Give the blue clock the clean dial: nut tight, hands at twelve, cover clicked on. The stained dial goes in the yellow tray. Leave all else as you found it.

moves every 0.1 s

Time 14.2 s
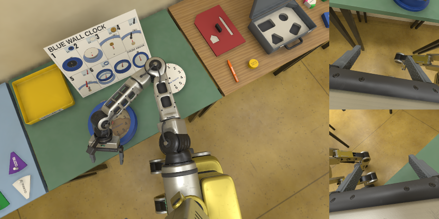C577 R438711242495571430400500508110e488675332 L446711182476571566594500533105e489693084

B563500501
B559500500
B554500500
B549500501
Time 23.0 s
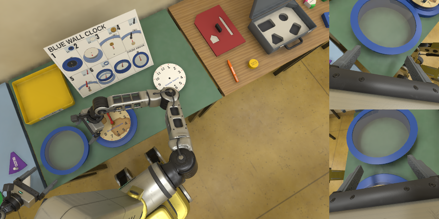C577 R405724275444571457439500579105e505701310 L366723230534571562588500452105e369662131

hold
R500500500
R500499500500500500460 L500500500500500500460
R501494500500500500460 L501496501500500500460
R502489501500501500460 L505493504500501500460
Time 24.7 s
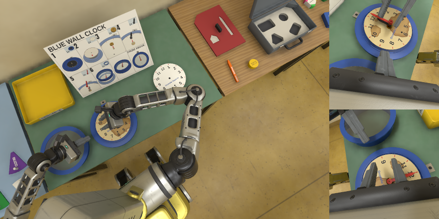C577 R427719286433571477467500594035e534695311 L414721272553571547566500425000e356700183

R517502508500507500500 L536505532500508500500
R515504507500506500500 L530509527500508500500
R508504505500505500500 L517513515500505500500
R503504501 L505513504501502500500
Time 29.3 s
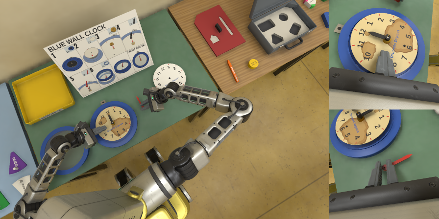C577 R471735309431571484478500597012e573678290 L427732283559570541557500418000e362708198

R500509500
hold
hold
R500500500500500500522
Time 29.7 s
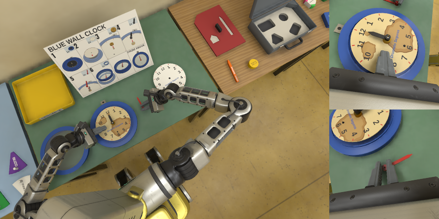C577 R471737309431571484478500598012e573678291 L427732283559570541557500418000e362708198

hold
hold
hold
hold
R499495500
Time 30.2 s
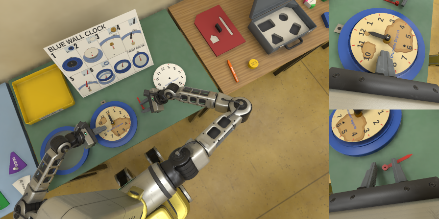C577 R471737309431571484478500598034e573678291 L427732283559570541557500418000e362708198

R499488500
R499477500
R497469498
R485471492
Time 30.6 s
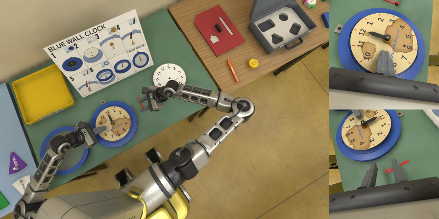C577 R470728309431571485478500598034e574676290 L427732283559570541557500418000e362708198

R472479484
R462489479
R458496477e469524524
R457500475e462522525
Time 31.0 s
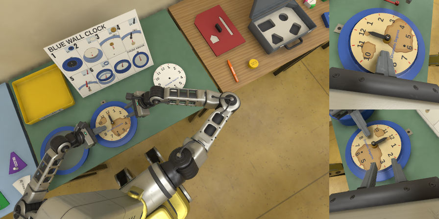C577 R452722299431571484478500597034e564685298 L427732283559570541557500418000e362708198

R457500475
R460501477
R464502480
R476504486
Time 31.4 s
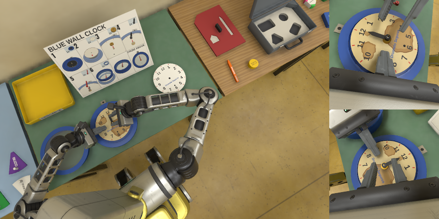C577 R437722291431571484478500597034e545694307 L427732283559570541557500418000e362708198

R489506493
R497505498
hold
hold
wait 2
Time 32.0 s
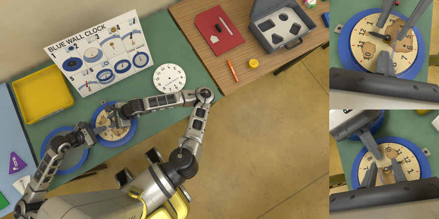C577 R434724289431571484478500597034e542696308 L427732283559570541557500418000e362708198

R500500501
hold
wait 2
R500505501
R500509501
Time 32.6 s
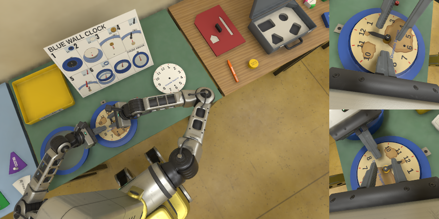C577 R434725289431571484478500598034e542696308 L427732283559570541557500418000e362708198

R500512500
R500513500
R500509500499499500500
R499503500
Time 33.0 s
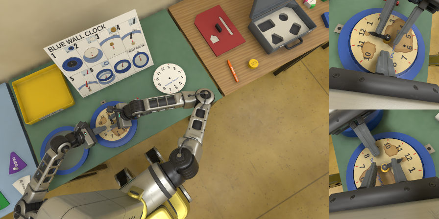C577 R434729289431571484477500597034e543698307 L427732283559570541557500418000e362708198

R500501500500500500500
hold
hold
R500500500500500500466
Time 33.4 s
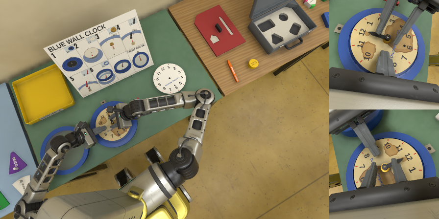C577 R434730289431571484477500597032e543698307 L427732283559570541557500418000e362708198

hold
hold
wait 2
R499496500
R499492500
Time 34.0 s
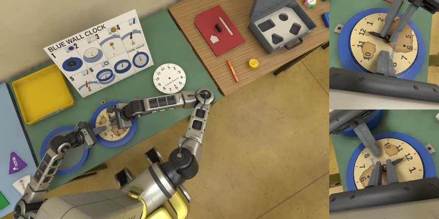C577 R434729289431571484477500597012e543698307 L427732283559570541557500418000e362708198

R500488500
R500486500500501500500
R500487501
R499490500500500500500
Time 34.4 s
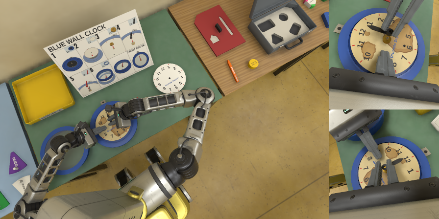C577 R434723289431571484478500598013e542696308 L427732283559570541557500418000e362708198

R499495500
hold
hold
R502500507
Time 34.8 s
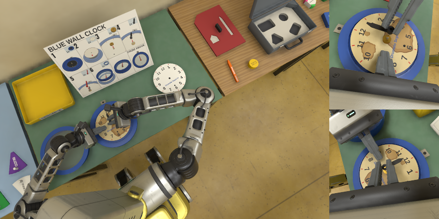C577 R434722289431571484478500598012e542695308 L427732283559570541557500418000e362708198

R505501514 L499504499
R509501525 L500501499
R512502535 L500496499499500501500
R514502541 L502487500498501504500
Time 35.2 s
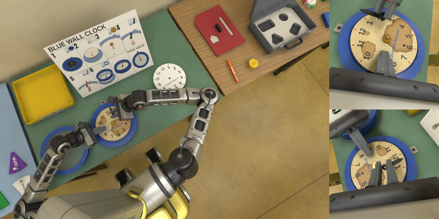C577 R438723299431571484478500597012e547693307 L427732283558571540557500418000e362707198

R515501544 L503481502497503507500
R515501546 L505486503495506510500
R515503545 L506495504494508513500
R514510539 L506499504494508514500
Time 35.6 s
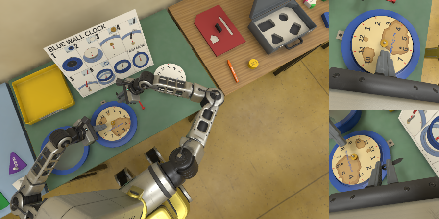C577 R445723319431571484478501597012e551692305 L429726284550581531550503413000e363700209

R511517531 L506500504494508514500
R506525518 L506500504494508514500
R502529507 L506500504494508514500
R500525501 L505500504494508514500
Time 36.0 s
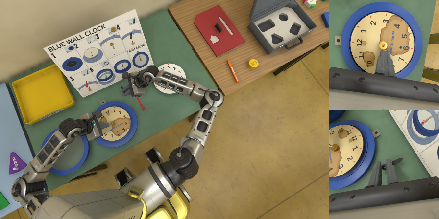C577 R448733328431571484477501597012e551695305 L431726286534592518538504408000e368693222

R500516500 L505499504494508514500
R500508500 L505499504494508514500
L506499504494507514500
L505499505494507513500
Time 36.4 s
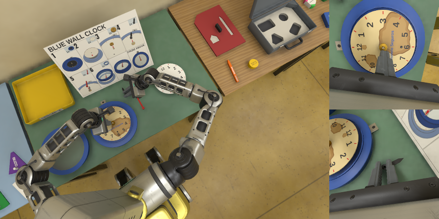C577 R448738328431571484478500598012e550696304 L434726288514599507526503403000e377686233

L504499504495507512500
L503499503496505509500
L502499502498503506500
L501500501
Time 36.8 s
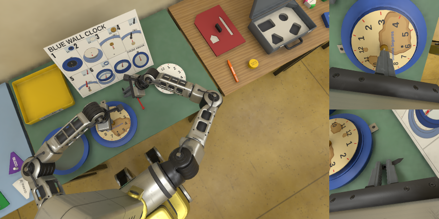C577 R448738328431571484478500598012e550696304 L435725289500600500518500402000e384681240

hold
L500500500500500500500
hold
R500500500500500500522 L500500500500500500532
hold
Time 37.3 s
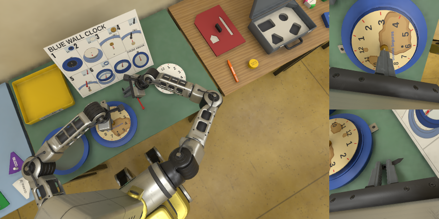C577 R448738328431571484478500597017e550696304 L435725289500600500518500402006e384681240

hold
hold
L500500500500504500500
R500495500 L500500500500521500500
